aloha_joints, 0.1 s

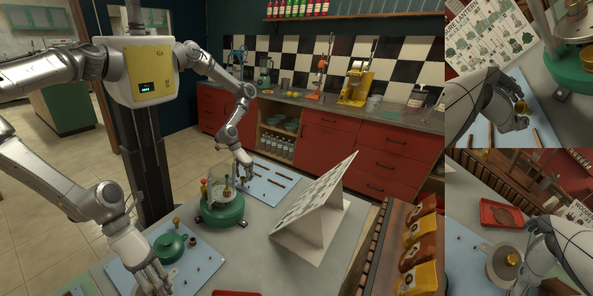R joints 66 71 -117 98 -3 -27 120, 619 -396 145, 4 0 -100, 100 0 4, 104, tips 6 -31 123, 24 132 121, 7 133 122, -11 133 118. L joints 30 51 -85 113 -5 -65 98, 483 196 59, 0 0 -100, -100 0 0, 39, tips 14 -23 134, 26 -78 135, 7 -78 136, -11 -43 72. Torso joints 891. Base. Camera 980 -506 700, -59 65 -48, 74 67 0
[0.524, 0.898, -1.487, 1.980, -0.089, -1.138, 1.707, 0.37, 0.014, -0.023, 0.134, 0.026, -0.078, 0.135, 0.007, -0.078, 0.136, -0.011, -0.043, 0.072, 1.146, 1.246, -2.050, 1.707, -0.060, -0.471, 2.095, 1.00, 0.006, -0.031, 0.123, 0.024, 0.132, 0.121, 0.007, 0.133, 0.122, -0.011, 0.133, 0.118, 0.891, 0.000, 0.000, 0.000]

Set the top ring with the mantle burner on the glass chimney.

[0.525, 0.899, -1.487, 1.982, -0.087, -1.140, 1.706, 0.37, 0.014, -0.022, 0.134, 0.026, -0.077, 0.135, 0.007, -0.078, 0.135, -0.011, -0.043, 0.071, 1.122, 1.228, -2.042, 1.675, -0.087, -0.463, 2.119, 1.00, 0.006, -0.031, 0.123, 0.025, 0.132, 0.121, 0.007, 0.133, 0.121, -0.011, 0.133, 0.118, 0.890, 0.000, 0.000, 0.000]
